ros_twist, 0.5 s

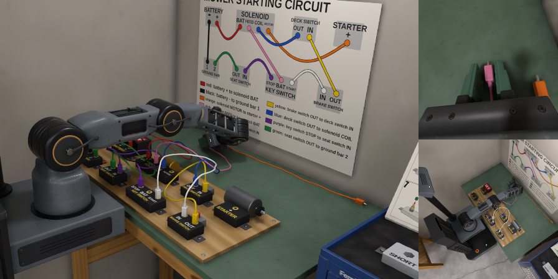R 687 172 872, -5 87 -49, 100 6 1, 22. Base. Camera -314 -972 1448, 62 70 -35, 76 -65 4

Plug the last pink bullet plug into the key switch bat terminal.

twist: {linear: {x: 0.000, y: 0.001, z: 0.000}, angular: {x: -0.01, y: 0.00, z: 0.00}}
gripper: {position: 0.000}
cmd_vel: {linear: {x: 0.000, y: 0.000}, angular: {z: 0.000}}
